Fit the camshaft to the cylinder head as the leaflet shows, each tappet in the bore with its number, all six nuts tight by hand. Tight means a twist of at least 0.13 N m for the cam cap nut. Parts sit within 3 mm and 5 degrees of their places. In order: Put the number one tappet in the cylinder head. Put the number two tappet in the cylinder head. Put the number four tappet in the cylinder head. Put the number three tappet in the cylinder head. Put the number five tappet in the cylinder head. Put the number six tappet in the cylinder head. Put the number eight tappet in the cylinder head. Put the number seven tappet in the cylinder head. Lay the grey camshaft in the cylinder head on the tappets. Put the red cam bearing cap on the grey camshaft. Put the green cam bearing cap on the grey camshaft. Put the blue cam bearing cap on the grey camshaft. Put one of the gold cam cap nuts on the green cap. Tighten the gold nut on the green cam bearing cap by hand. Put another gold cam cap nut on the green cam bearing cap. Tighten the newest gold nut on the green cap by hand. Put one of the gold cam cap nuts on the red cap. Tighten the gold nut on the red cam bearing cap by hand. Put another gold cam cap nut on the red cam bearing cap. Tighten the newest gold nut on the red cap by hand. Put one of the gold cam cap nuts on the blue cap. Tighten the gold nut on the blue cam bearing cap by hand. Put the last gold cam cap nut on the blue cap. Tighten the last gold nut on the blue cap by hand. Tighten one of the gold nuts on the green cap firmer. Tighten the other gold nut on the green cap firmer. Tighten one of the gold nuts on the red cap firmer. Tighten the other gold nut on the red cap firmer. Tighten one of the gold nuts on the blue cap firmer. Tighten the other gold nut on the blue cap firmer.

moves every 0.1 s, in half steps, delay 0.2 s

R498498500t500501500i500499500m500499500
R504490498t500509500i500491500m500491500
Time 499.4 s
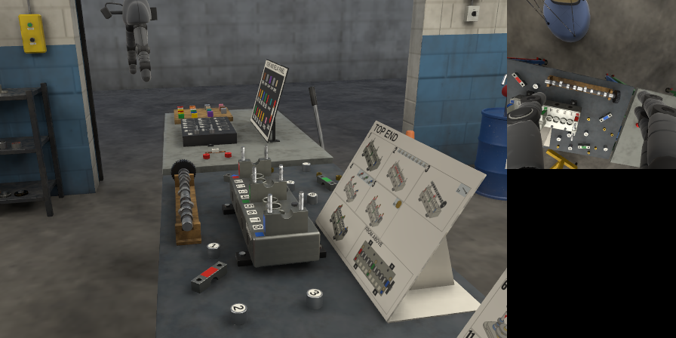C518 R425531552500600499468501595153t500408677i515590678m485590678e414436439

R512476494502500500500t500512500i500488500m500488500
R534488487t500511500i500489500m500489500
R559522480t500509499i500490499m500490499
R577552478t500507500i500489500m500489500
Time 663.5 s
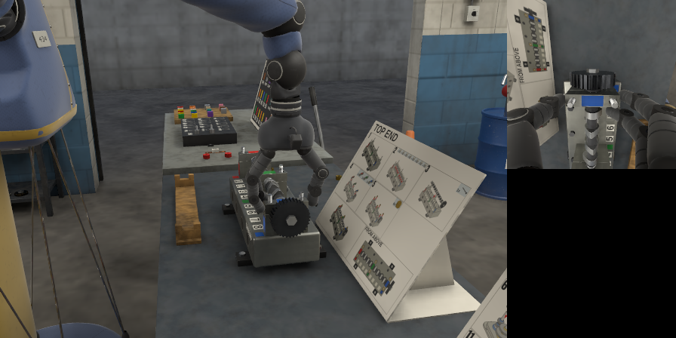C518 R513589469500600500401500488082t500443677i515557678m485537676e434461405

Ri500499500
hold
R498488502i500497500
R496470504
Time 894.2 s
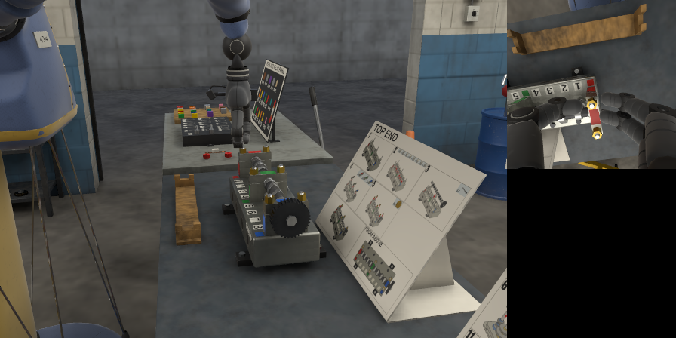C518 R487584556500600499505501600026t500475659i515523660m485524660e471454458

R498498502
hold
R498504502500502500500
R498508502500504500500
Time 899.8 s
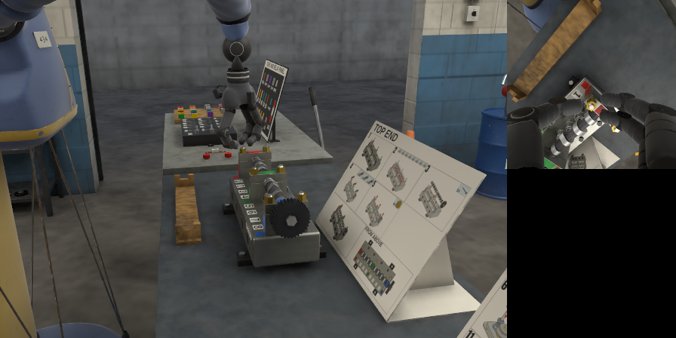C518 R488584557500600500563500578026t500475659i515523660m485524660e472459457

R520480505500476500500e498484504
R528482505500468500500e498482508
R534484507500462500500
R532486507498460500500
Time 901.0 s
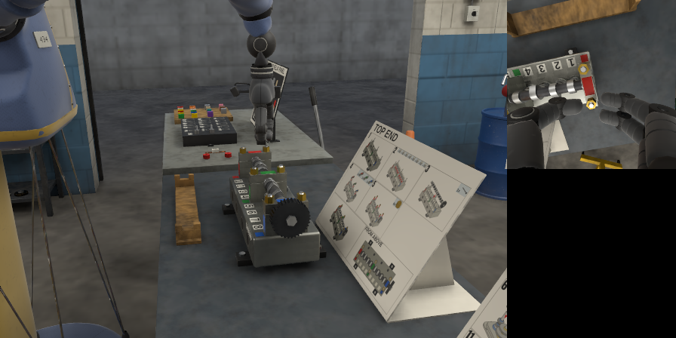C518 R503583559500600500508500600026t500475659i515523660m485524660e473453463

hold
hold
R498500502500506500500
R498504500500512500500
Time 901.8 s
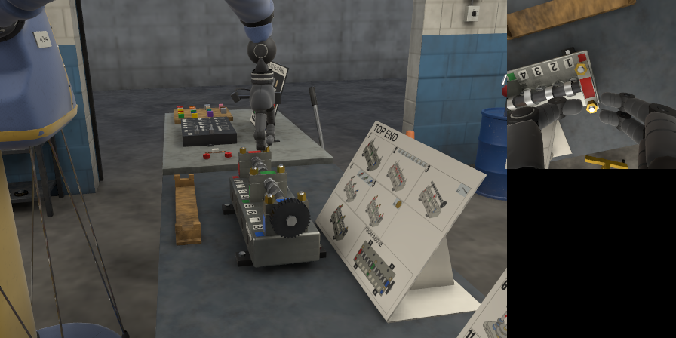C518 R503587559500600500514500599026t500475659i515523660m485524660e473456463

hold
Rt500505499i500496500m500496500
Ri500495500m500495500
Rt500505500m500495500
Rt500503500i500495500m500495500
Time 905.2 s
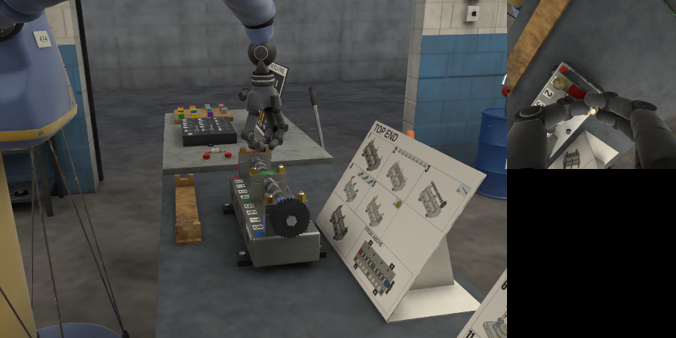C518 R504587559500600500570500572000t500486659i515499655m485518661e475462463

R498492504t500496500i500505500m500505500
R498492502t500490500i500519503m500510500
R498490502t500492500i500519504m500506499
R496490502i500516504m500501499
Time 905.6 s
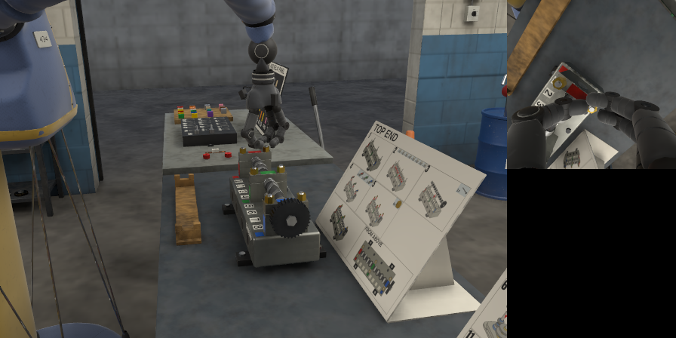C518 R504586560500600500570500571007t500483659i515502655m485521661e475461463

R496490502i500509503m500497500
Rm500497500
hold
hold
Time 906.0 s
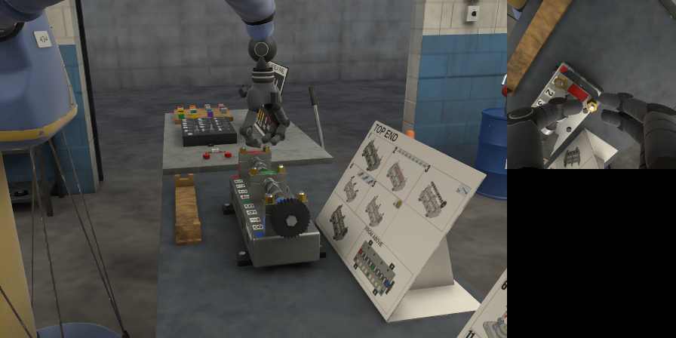C518 R504585560500600500570500571026t500475659i515521659m485526660e474460462

hold
R500480494
R501464482500504498500
R507464452500508498500e477484451
R512476422500512500500e468490431
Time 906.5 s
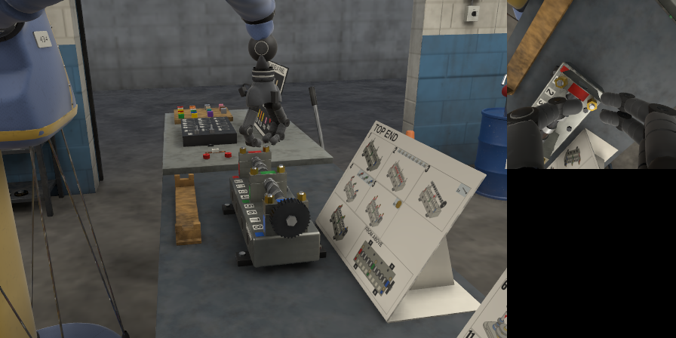C518 R504583559500600500570500571027t500475659i515523660m485524660e474460462

R517488401500516502500e464502421
R517498397500518500500e462510419
R517504397500518500500e462514425
R517504397498516500500e460514425
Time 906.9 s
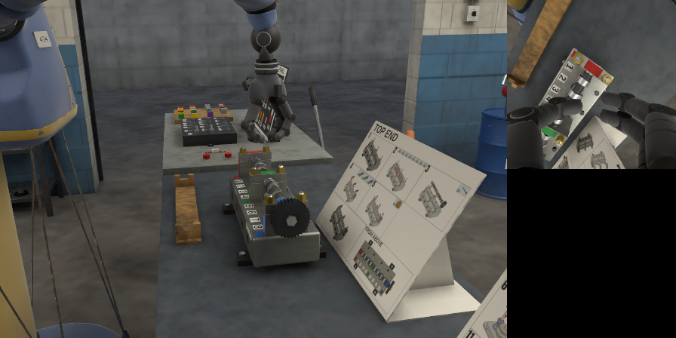C518 R507578544500600500576500565027t500475659i515523660m485524660e467457449

R517502395498516500500e458516427
R517502395498518500500e456514429
R519502395498518500500e458516437
R517502395498518500500e456512439
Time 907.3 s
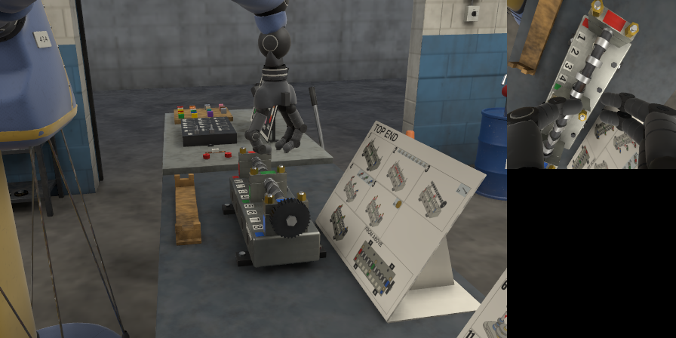C518 R511580522500600500583500555027t500475659i515523660m485524660e459459432

R517504395500518500500e456514443
R517502397500518498500e456514447
R517504397498516498500e461518453
R517502399498516500500e463516457
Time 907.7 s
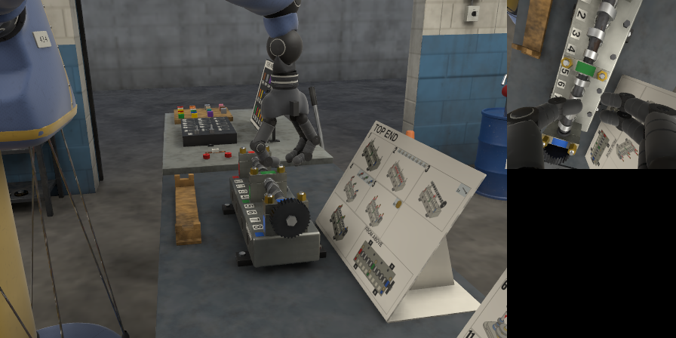C518 R515581499500600501590500543027t500475659i515523660m485524660e449461419

R513504414498514500500e469516465
R512506430498512500500e477514475
R507508452498508500500e485514482
R503508472498506498500e494510492
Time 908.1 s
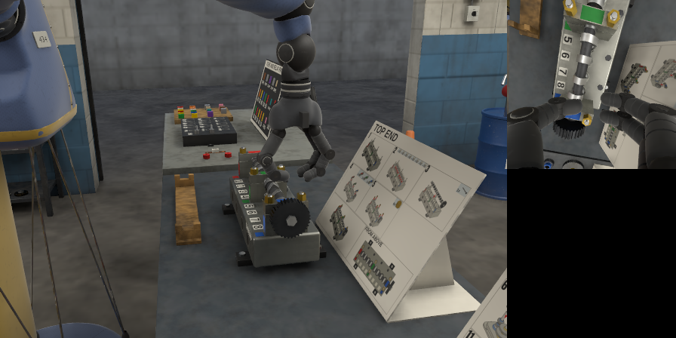C518 R519582478500600501594500533027t500475659i515523660m485524660e440464409

hold
R498500498
R498496502500500500500
hold
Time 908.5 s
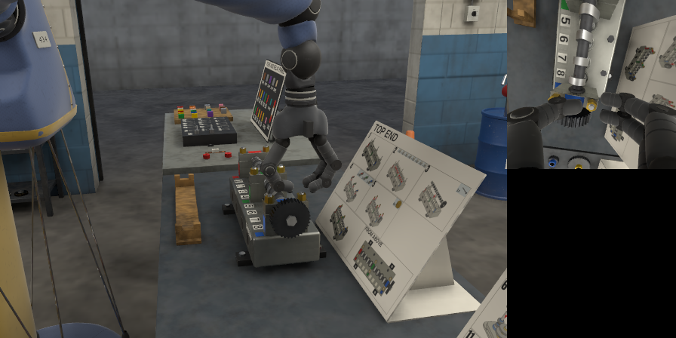C518 R521584471500600500596500528027t500475659i515523660m485524660e438466407

hold
R496502500500504500500
R496506500500506500500
R496510500500506500500
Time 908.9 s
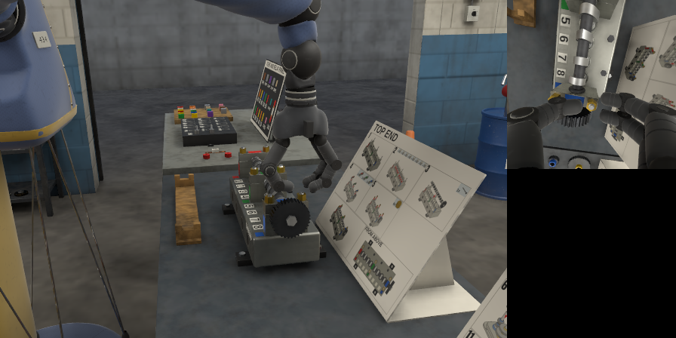C518 R521584470500600500596500528027t500475659i515523660m485524660e438466407

R496512502
hold
R498500502
hold
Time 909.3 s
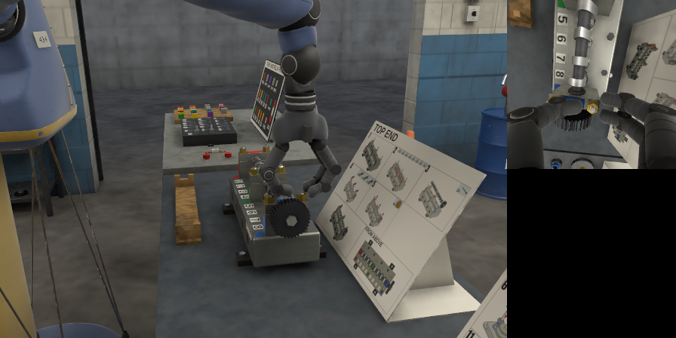C518 R520587470500600500597500525027t500475659i515523660m485524660e438467407

Rt500505500i500495500m500495500
hold
Rt500505500i500495500m500495500
Rt500503500i500495500m500495500
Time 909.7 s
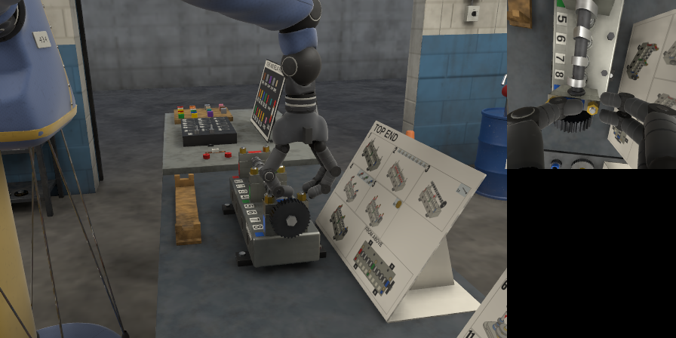C518 R520587470499600500597501525022t500477659i515521660m485522660e438467407

Rt500503500i500495500m500495500
Rt500503500i500495500m500500499
Rt500503500i500495500
Rt500504500i500495500m500501499
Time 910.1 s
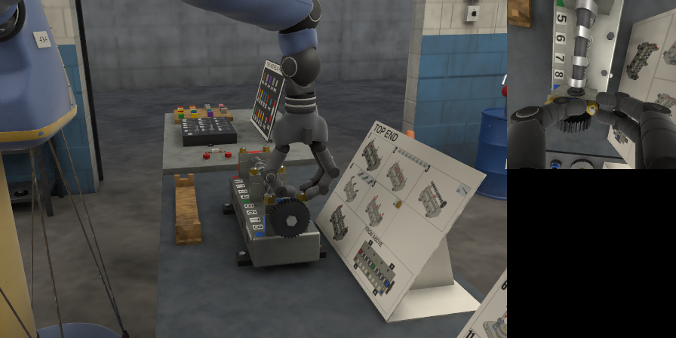C518 R521587470500600500597500525013t500482659i515515660m485518661e438467407

Rt500504500i500495500
Rt500499500i500495500
Rt500505496i500496497m500494497
Rt500512492i500492494m500488495
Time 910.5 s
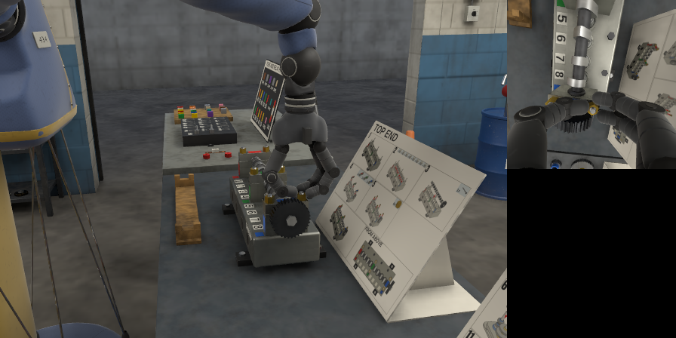C518 R520587470500600500597500525007t500485659i515510660m485520660e438467407

Rt500517488i500488491m500484492
Ri500491494
R500496502500508498500t500517489i500493497m500483492
R500496504500522500500t500518489m500482492
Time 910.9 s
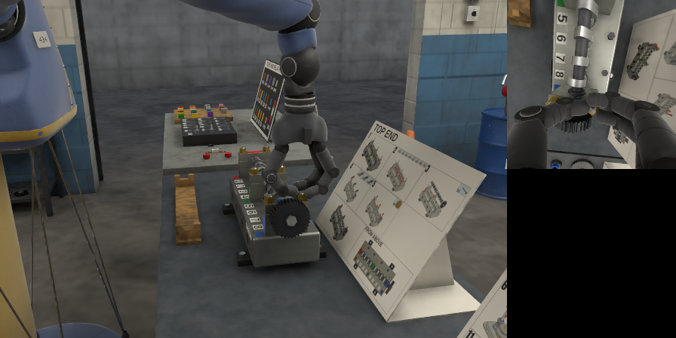C518 R520587470500600500597500525001t500486658i515500654m485519660e438467407

R502496504500532500500i500494498
R502498504500534500500t500518488i500494497m500480490
R502498502500536500500t500519488i500493497e504506502
R504498502500536500500
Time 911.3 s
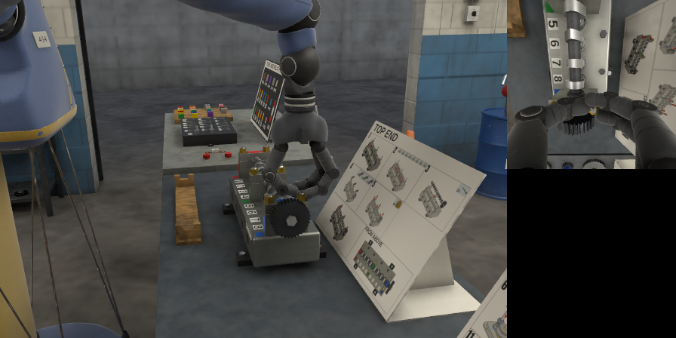C518 R520587470500600500600500509000t500487658i515499655m485519660e438468406

R504498502500536500500m500479490
R504498502500536500500
R504498500500536500500
R504500500500536500500e502504502
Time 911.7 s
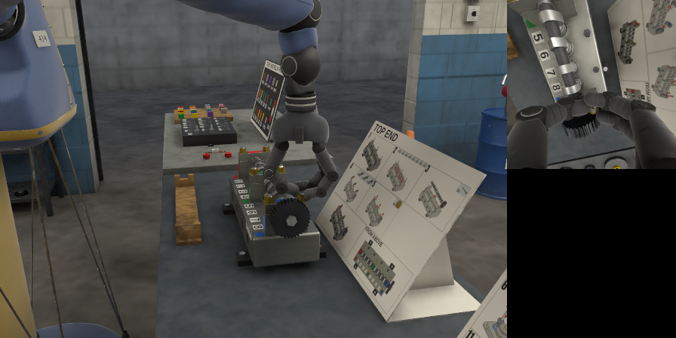C518 R521587470500600500599500483000t500487659i515498656m485519661e438469406

R502500500500528500500
R502500500500516500500
hold
hold
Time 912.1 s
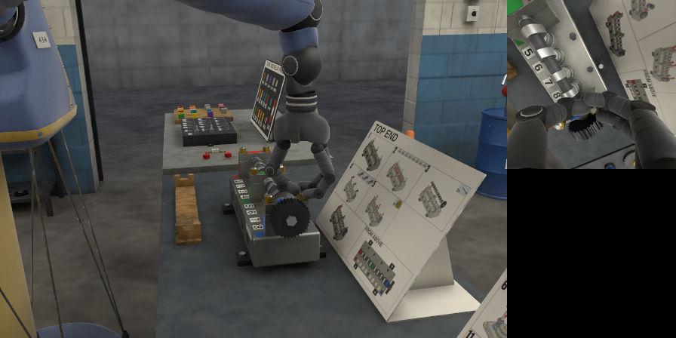C518 R521587470500600500593500463000t500487659i515498656m485518661e439470407

R500498500t500515491i500495497m500484492
R500496500t500505497i500498499m500494498
R500494500t500499500i500501500m500501500
R500492500t500498500i500502500m500502500
R500492500t500497500i500504500m500504500
R498492502t500496500i500505500m500505500
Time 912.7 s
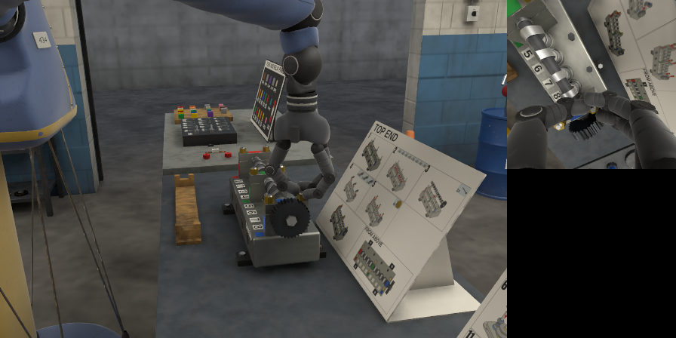C518 R521587470500600500592500462000t500486659i515498656m485518661e438470407

R498490502t500488500i500520502m500511499
R498488502t500491499i500521503m500507499
R498488502t500494499m500502499
R496490504t500499499i500509502m500496499
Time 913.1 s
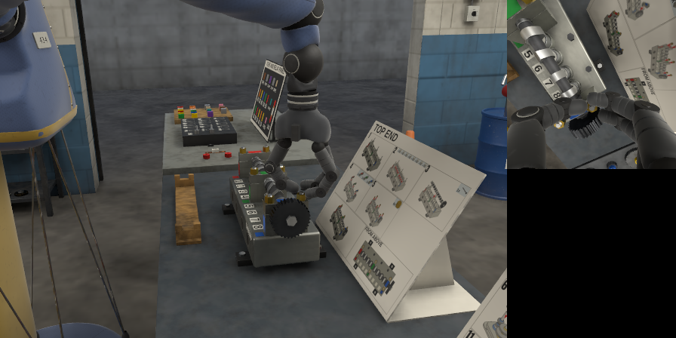C518 R522586470500600500592500461012t500480660i515505657m485524661e438469406

hold
Ri500502501
Rm500499500
hold
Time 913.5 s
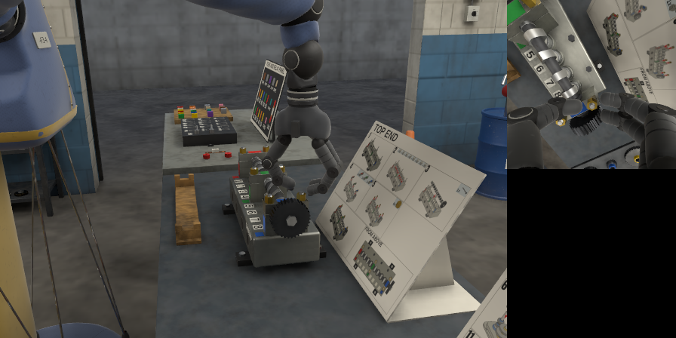C518 R522584470500600500592500461027t500474658i515522659m485525660e438469406

R498496502500498500500
R494488500500488500500
R490482500500476500500
R484482498500460498500
R480488497500444498500e490492492
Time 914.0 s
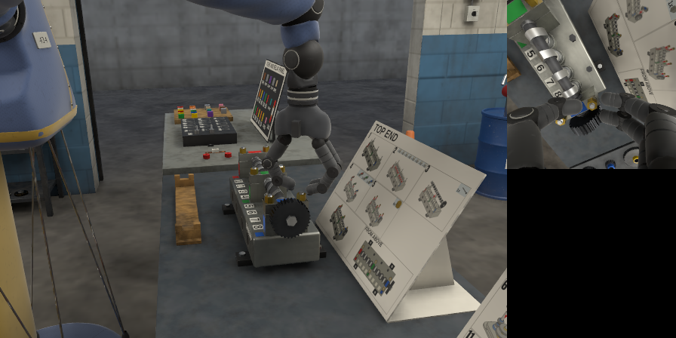C518 R521584470500600500593500464027t500474658i515523660m485524660e438469406

R478490497498432500500e490490492
R476490497498428500500e490488494
R474492497500428500500
R476490497500428500500
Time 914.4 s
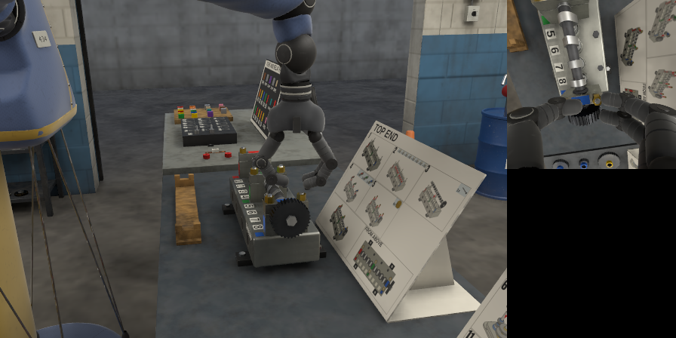C518 R518581469501600500600499502027t500474658i515523660m485524660e435466404

R474492497498426500500
R476492497498426500500e488492492
R476490497500426500500e486488492
R476488497500426500500
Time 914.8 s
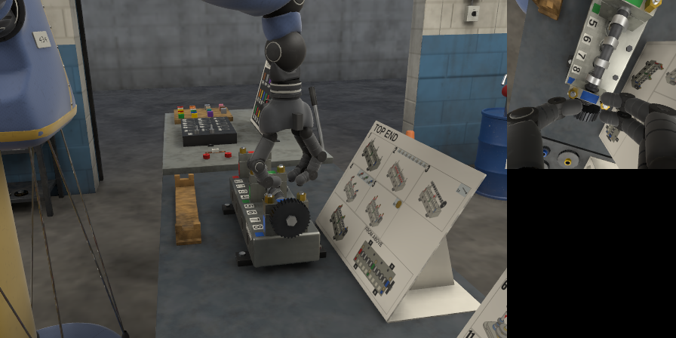C518 R513580468501600500585499553027t500474658i515523660m485524660e431465401

R474490495498426500500
R474492495498428500500
R476492497498430502500e488498490
R478494499500434502500e490492494
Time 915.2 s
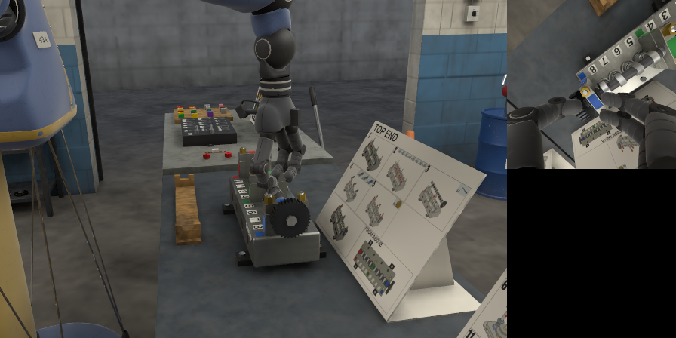C518 R508579467501600500544500590027t500474658i515523660m485524660e428463399

R482508499500444500500
R486522498500458500500
R490528498498476500500
R494526500
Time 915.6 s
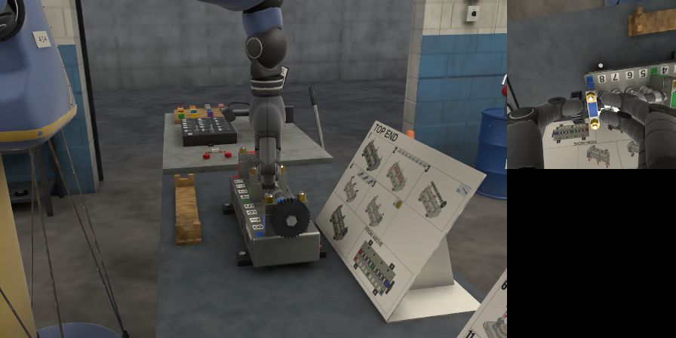C518 R504579466500600500498500600027t500474658i515523660m485524660e425462397

R496514502
hold
hold
hold
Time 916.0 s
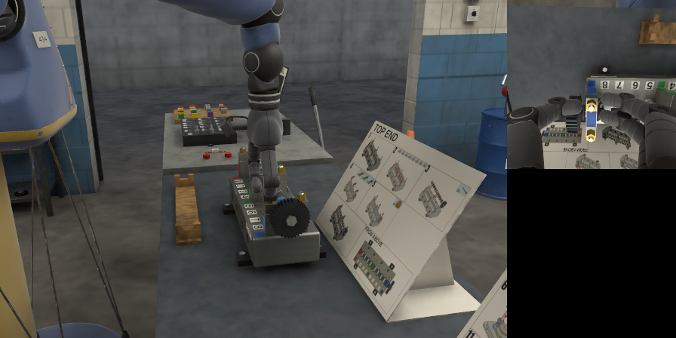C518 R503585465500600500487500599027t500474658i515523660m485524660e425464397

hold
R500502502500496500500
R502508500500494500500
R500512500
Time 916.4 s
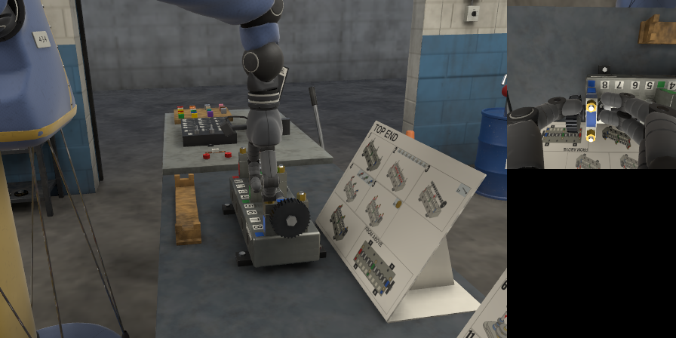C518 R503584465500600500488500599027t500474658i515523660m485524660e425464397

R498510500
R498504502
hold
hold
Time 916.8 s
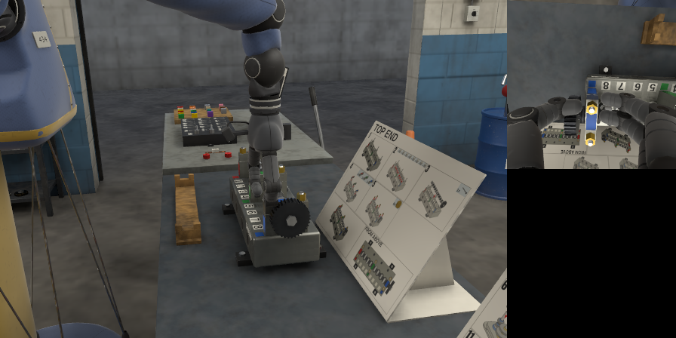C518 R503587465500600500485500599027t500474658i515523660m485524660e426465397

Rt500505500i500495500m500495500
hold
Ri500495500m500495500
Rt500503500i500495500m500495500
Rt500503500i500495500m500495500
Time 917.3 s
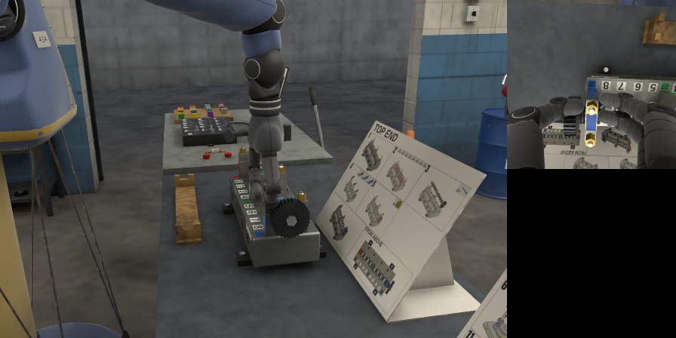C518 R503587465500600500485500599020t500478658i515520660m485521660e426465397

Rt500503500i500495500m500495500
Rt500504500i500495500m500501500
Rt500504500i500495500
Rt500499500i500495500m500501499
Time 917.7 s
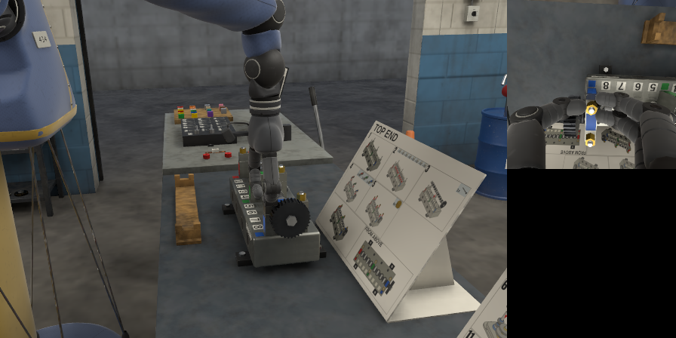C518 R504587465500600500485500599012t500481659i515515660m485517661e426465397

Ri500495500
Rt500503498i500498498m500496498
Rt500511494i500494496m500490496
Rt500515491i500492494m500487494
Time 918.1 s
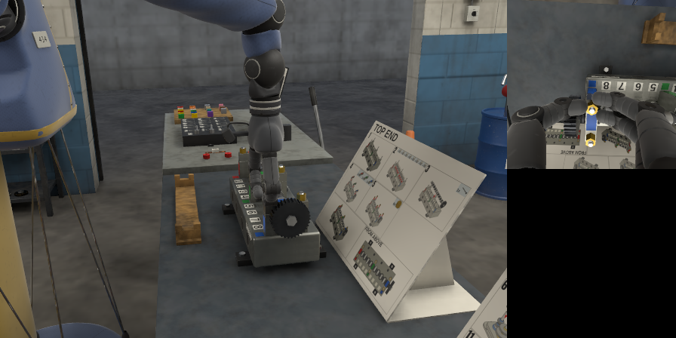C518 R504587465500600500485500599009t500482659i515509660m485518660e426465397

Rt500510495i500495497m500491496
R496498502500508500500t500512493i500496498m500489495
R496498504500522500500t500513492i500498499m500487494
R496498506500534500500t500515490i500496498m500485492e502504500
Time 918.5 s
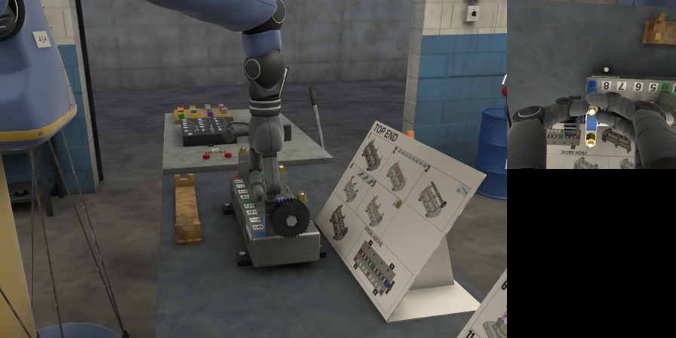C518 R504587465500600500485500599002t500485658i515502655m485517660e426465397

R498498506500538500500t500516489i500496497m500484491
R498498506500538500500
R498498506500538500500t500518489i500495498m500481491
R498498506500538500500
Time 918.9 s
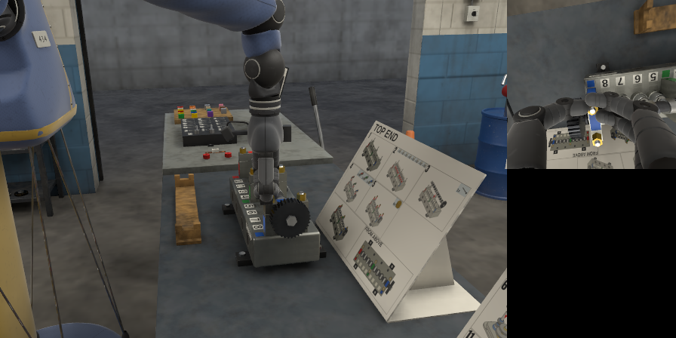C518 R503587465500600500506500600001t500486658i515500654m485517660e426466397

R498498506500538500500i500495498m500480490e504500504
R500498508500538500500t500519488i500495497
R500498508500538500500
R500498508500530500500
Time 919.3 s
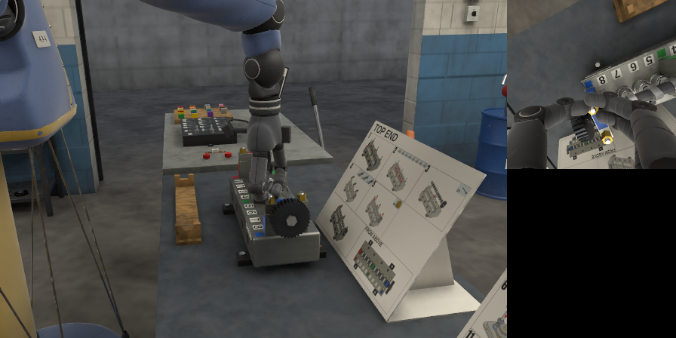C518 R503587466500600500533500594000t500486658i515499655m485518661e426467397

R500498506500516500500
hold
hold
Rt500515491i500496498m500483492
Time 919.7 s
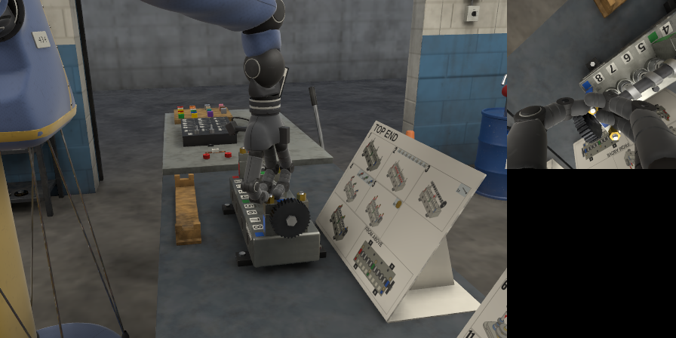C518 R503587466500600500551500586000t500486659i515499655m485518661e426467397

R500496506t500505497i500499499m500494497
R500494506t500499500i500501500m500501500
R498492506t500498500i500502500m500503500
R498492504t500497500i500504500m500504500
R498492504t500496499i500505500m500505500
R498492502t500489500i500520503m500510500
